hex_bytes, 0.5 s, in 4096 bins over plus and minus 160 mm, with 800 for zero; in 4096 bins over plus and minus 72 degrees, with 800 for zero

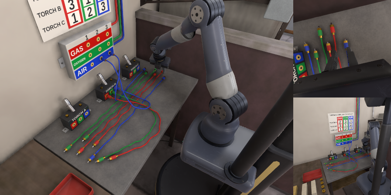R 108 674 952, 16 94 32, 91 -1 -43, 28. Base. Camera 748, 2 69 73, 100 -3 0

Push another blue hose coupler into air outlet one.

81088C8CA7E37F685CBFA800800800
